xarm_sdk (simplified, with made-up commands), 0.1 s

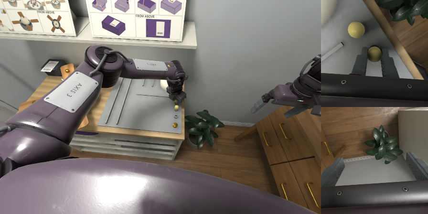R 434 -359 1091, 0 0 -100, 0 100 0, 110. L 595 -8 861, 17 -12 -98, -58 -81 0, 22. Base. Head 10 57. Camera 125 10 1497, 53 10 -84, 18 -98 0
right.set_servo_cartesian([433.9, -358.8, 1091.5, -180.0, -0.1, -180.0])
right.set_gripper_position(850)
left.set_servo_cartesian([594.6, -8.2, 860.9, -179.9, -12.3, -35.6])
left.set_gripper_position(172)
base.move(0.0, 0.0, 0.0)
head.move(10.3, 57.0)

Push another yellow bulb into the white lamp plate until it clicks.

right.set_servo_cartesian([433.9, -358.9, 1091.5, -179.9, -0.1, -180.0])
left.set_servo_cartesian([594.2, -8.5, 863.9, -180.0, -12.3, -35.6])
left.set_gripper_position(0)
base.move(0.0, -0.1, 0.0)
